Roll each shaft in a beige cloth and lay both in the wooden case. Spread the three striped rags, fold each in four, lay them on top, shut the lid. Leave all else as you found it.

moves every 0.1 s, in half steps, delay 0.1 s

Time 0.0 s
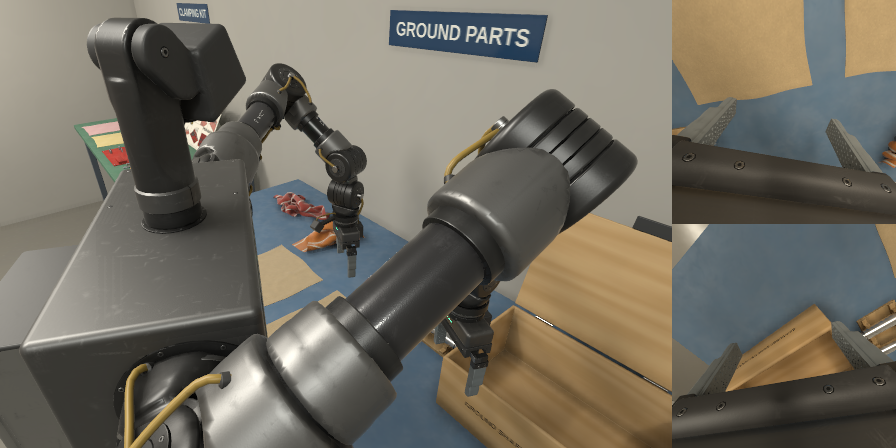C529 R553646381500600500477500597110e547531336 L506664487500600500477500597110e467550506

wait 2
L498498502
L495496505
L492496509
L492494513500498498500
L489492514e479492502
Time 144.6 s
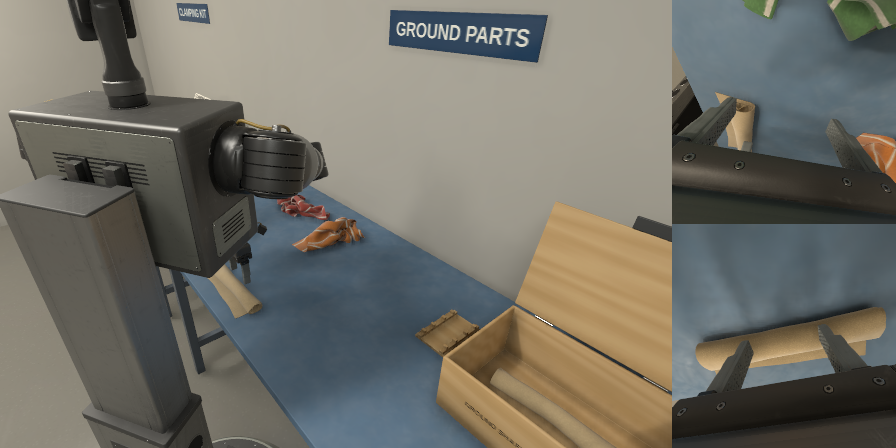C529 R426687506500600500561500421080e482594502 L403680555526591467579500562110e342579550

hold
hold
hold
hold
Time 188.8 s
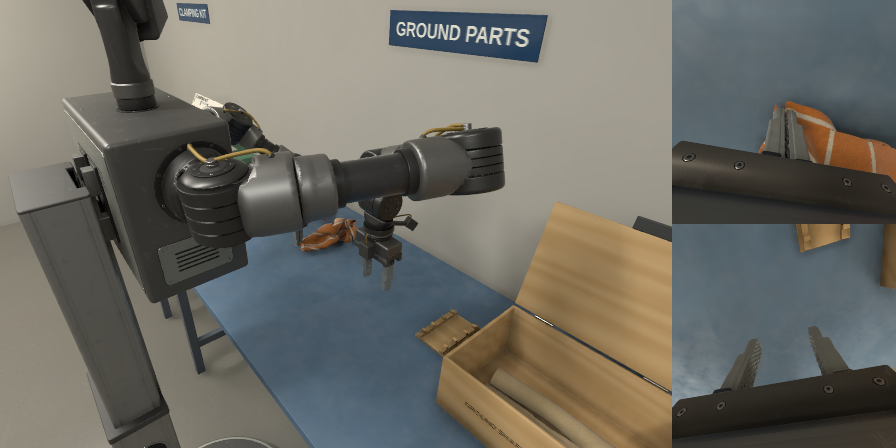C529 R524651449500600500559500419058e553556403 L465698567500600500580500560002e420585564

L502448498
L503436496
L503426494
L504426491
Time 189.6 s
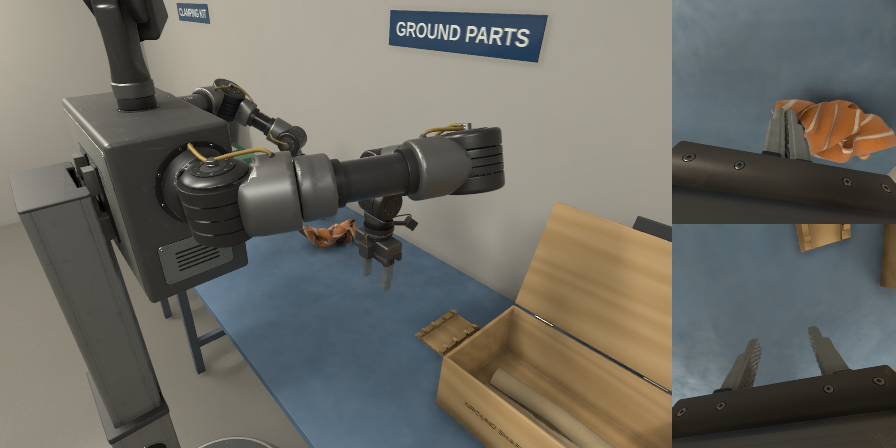C529 R524651449500600500559500419058e553556403 L467671564501600500580499560002e416569569

L515396462e504430499
L515392460e509428494
L515394462
L517390462
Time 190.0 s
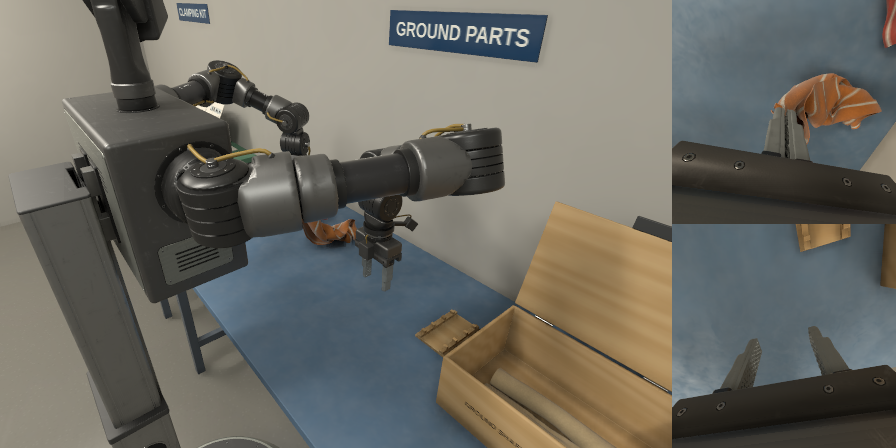C529 R524651449500600500559500419058e553556403 L470651557501600500580499560002e416556569

L515396462e509430485
L517394462e512416478
L517394460e513412472
L518394458e512408466
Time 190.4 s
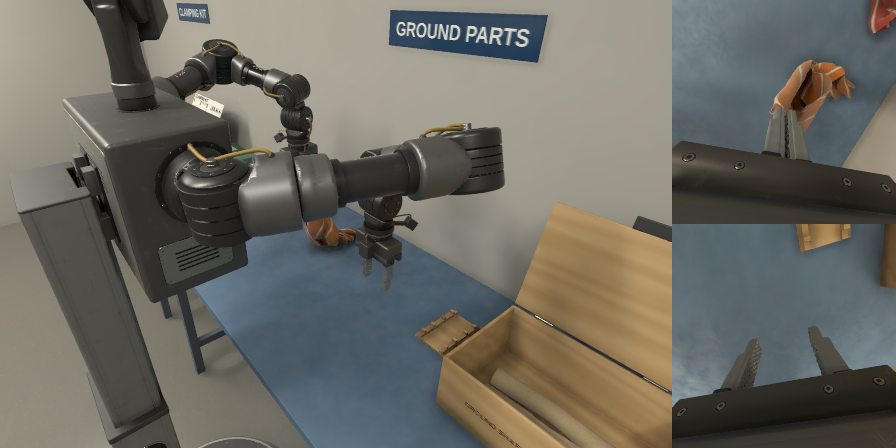C529 R524651449500600500559500419058e553556403 L473630549501600500580499561002e418541566

L517398452e513412462
L517406448e513424462
L518412442e514424456
L517422440e515428452
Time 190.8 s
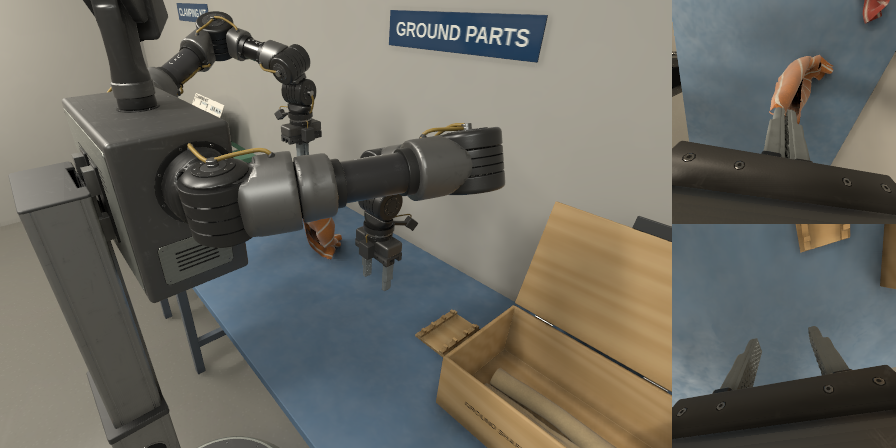C529 R524651449500600500559500419058e553556403 L476610540500600500580499561002e420523559

L518426434e517436452
L519432430e518450456
L519432428
L519434430
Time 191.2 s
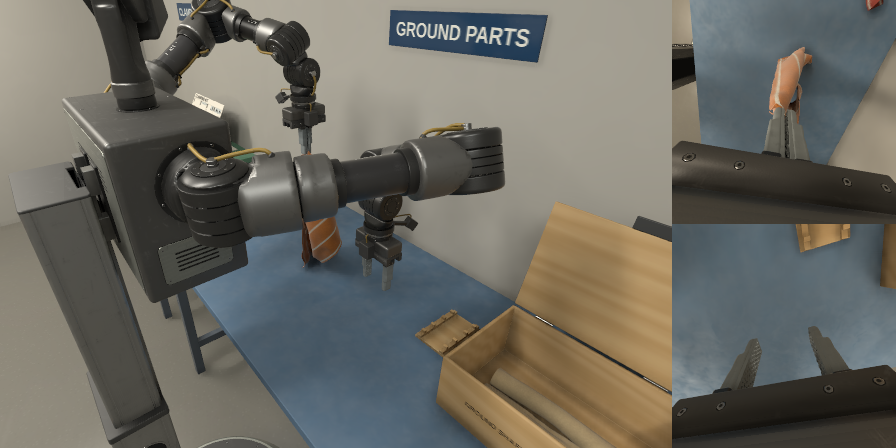C529 R524651449500600500559500419058e553556403 L480596527500600500580500561002e423511550

L516438434e512448445
L514444442e508446443
L512454453
L508466465
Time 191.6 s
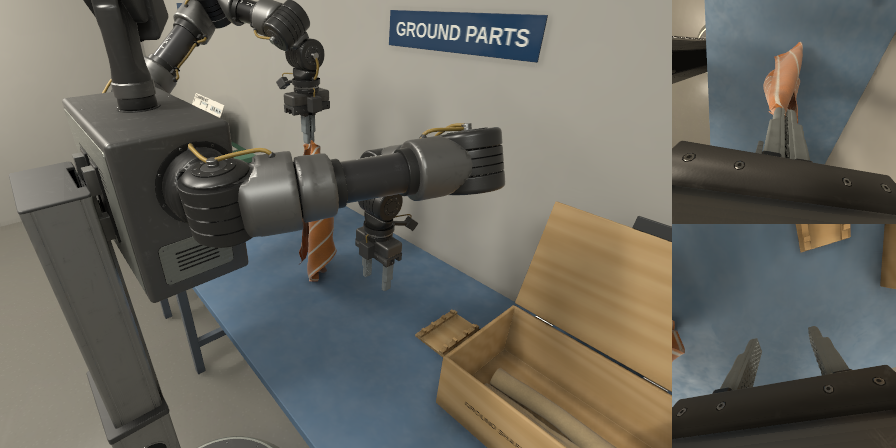C529 R524651449500600500559500419058e553556403 L483584514500600500580500561002e426501540

L503484482
hold
L500500502
hold
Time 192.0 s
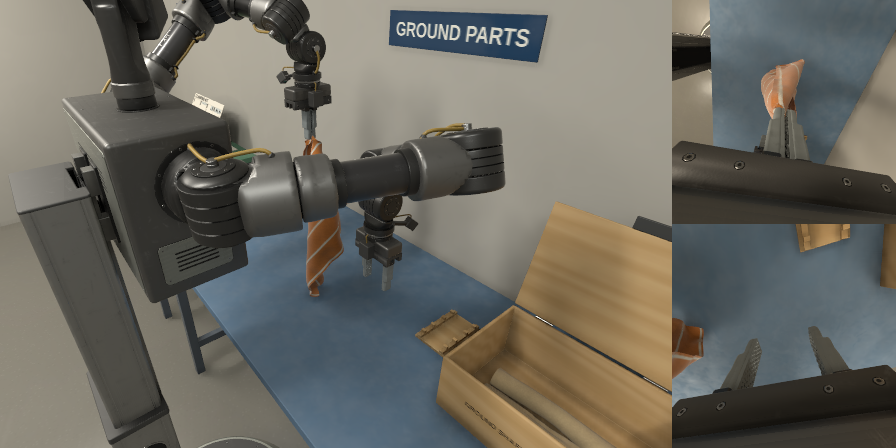C529 R524651449500600500559500419058e553556403 L484581511500600500580500560002e427498536

hold
hold
hold
L500500500
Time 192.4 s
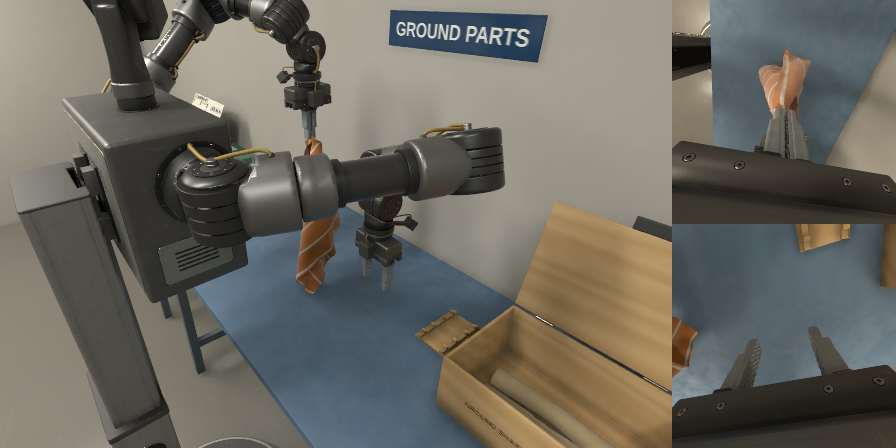C529 R524651449500600500559500419058e553556403 L484580511500600500580500560002e427498536

L500500500
hold
hold
hold
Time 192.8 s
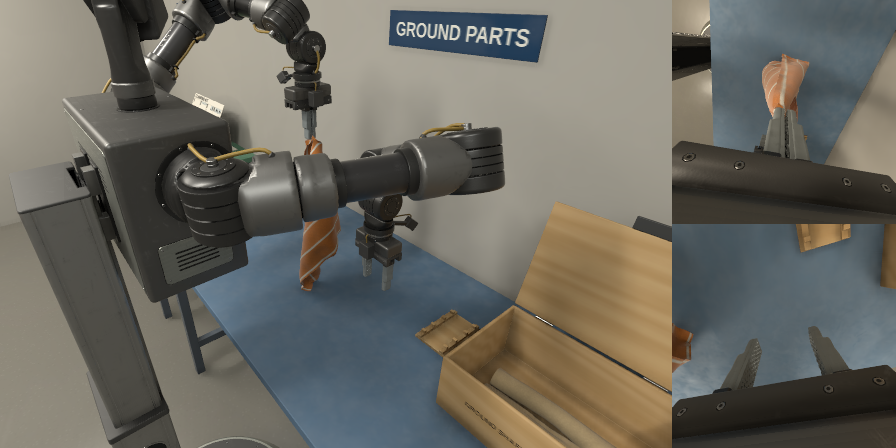C529 R524651449500600500559500419058e553556403 L484580511500600500580500560002e427498536

hold
hold
hold
hold
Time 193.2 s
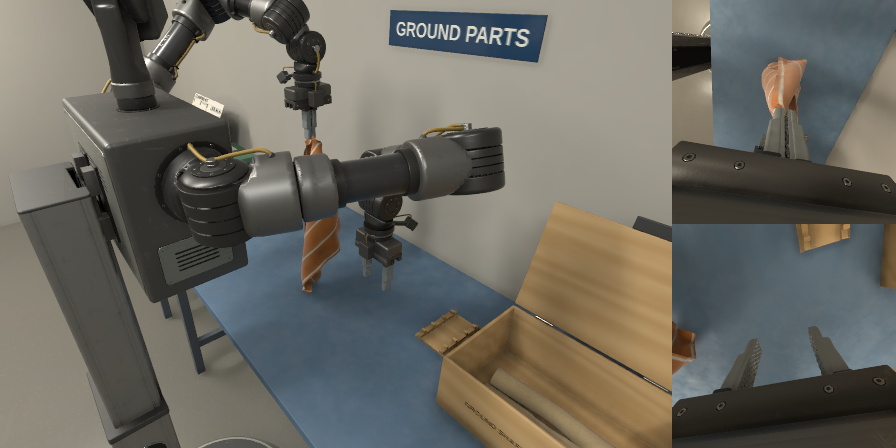C529 R524651449500600500559500419058e553556403 L484580511500600500580500560002e427498536

hold
hold
hold
hold
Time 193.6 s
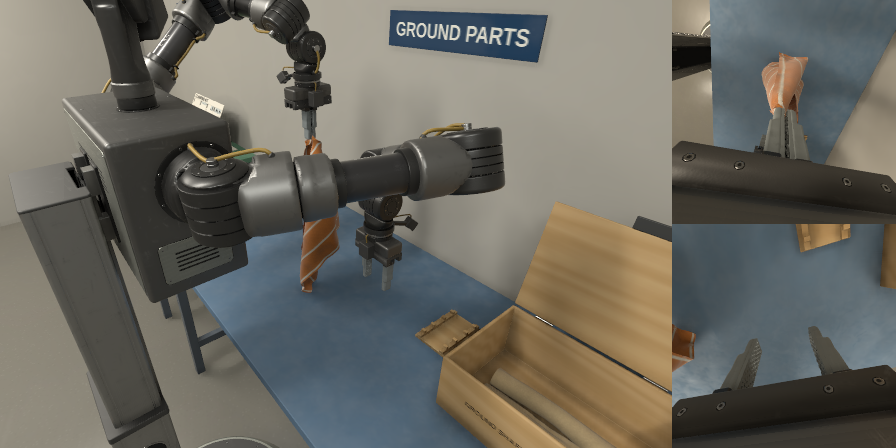C529 R524651449500600500559500419058e553556403 L484580511500600500580500560002e427498536

hold
hold
hold
hold
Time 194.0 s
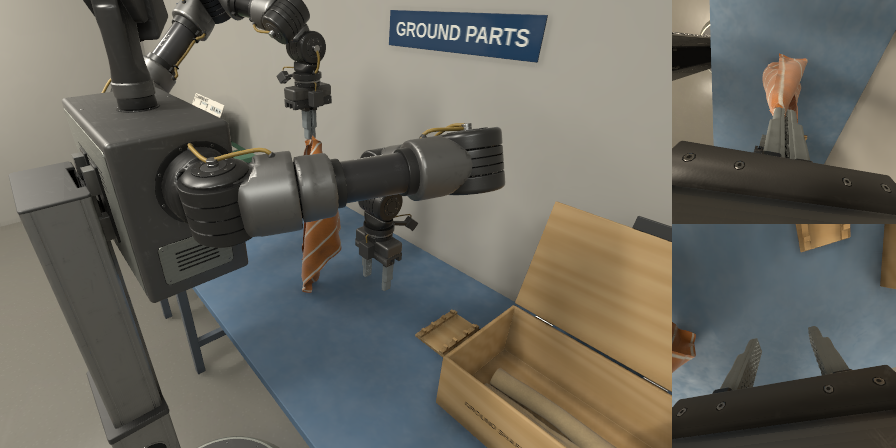C529 R524651449500600500559500419058e553556403 L484580511500600500580500560002e427498536

hold
hold
hold
hold
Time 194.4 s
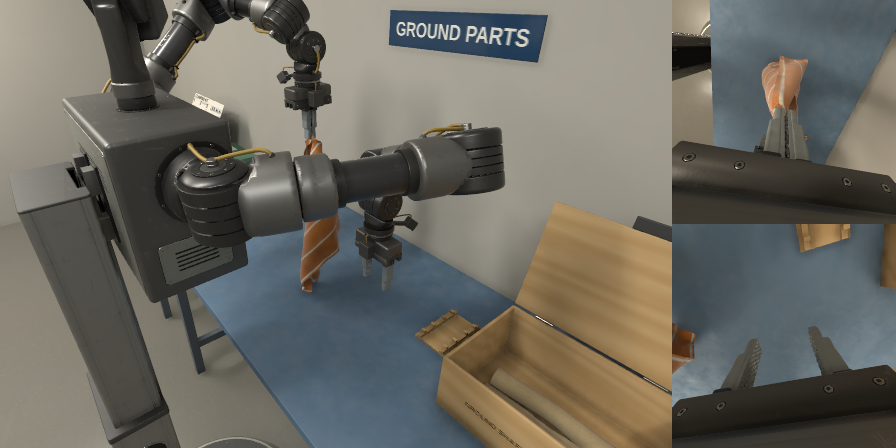C529 R524651449500600500559500419058e553556403 L484580511500600500580500560002e427498536

hold
hold
hold
hold
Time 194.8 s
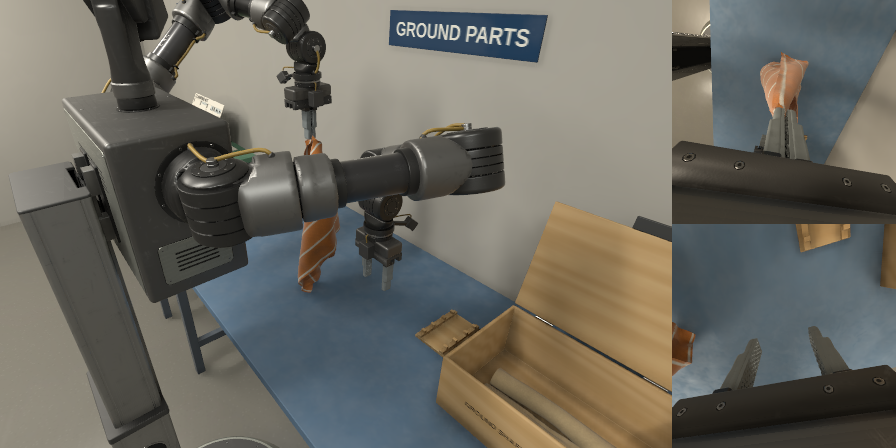C529 R524651449500600500559500419058e553556403 L484580511500600500580500560002e427498536

hold
hold
hold
hold
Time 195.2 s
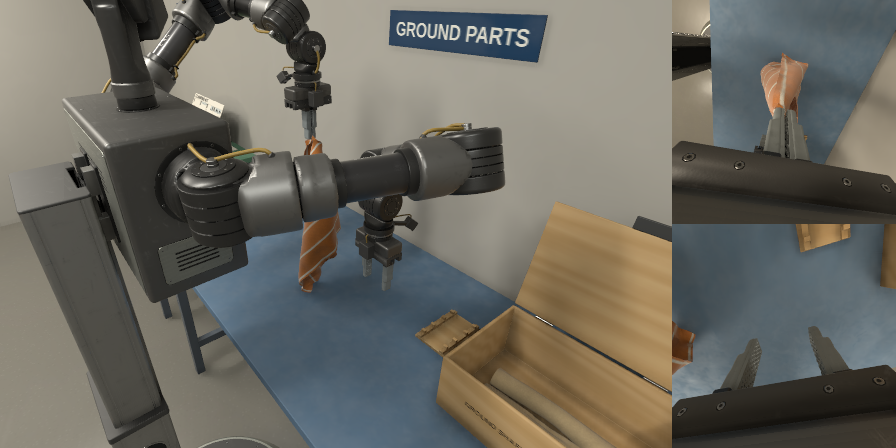C529 R524651449500600500559500419058e553556403 L484580511500600500580500560002e427498536

hold
hold
hold
hold
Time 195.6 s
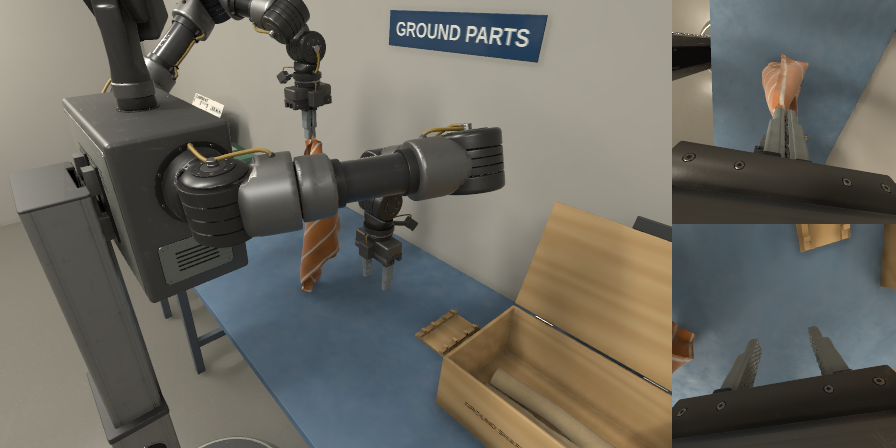C529 R524651449500600500559500419058e553556403 L484580511500600500580500560002e427498536

hold
hold
hold
hold
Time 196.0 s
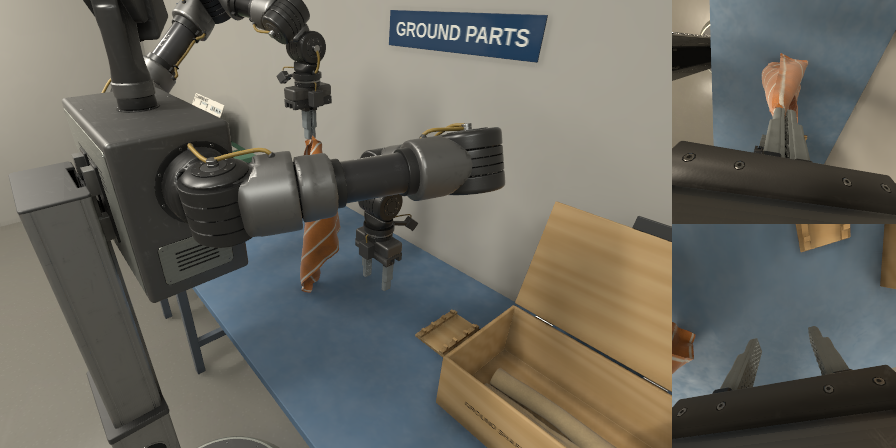C529 R524651449500600500559500419058e553556403 L484580511500600500580500560002e427498536

hold
hold
hold
hold
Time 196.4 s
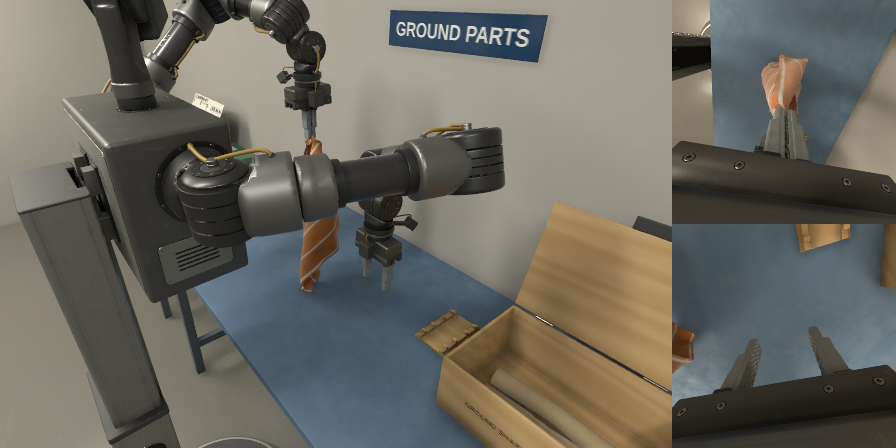C529 R524651449500600500559500419058e553556403 L484580511500600500580500560002e427498536

hold
hold
hold
hold
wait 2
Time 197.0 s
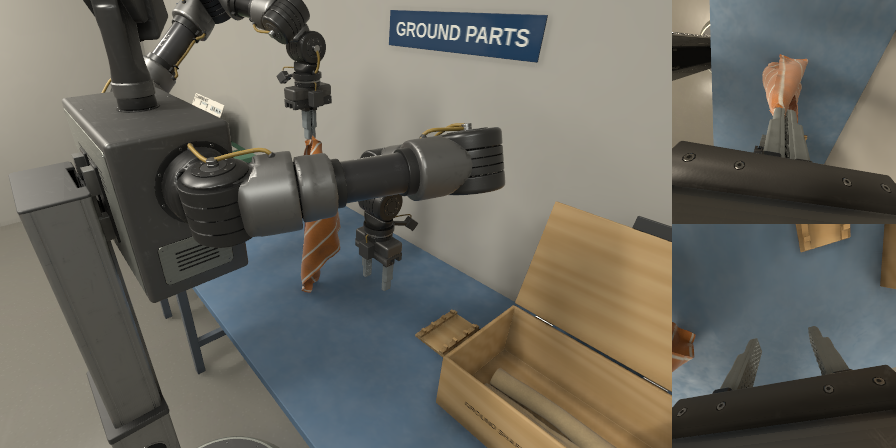C529 R524651449500600500559500419058e553556403 L484580511500600500580500560002e427498536

hold
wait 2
R497498504500502502500 L499486492500508500500
R497498508499504506500 L497472483500518500500
R496496509499506508500 L497454473500530500500
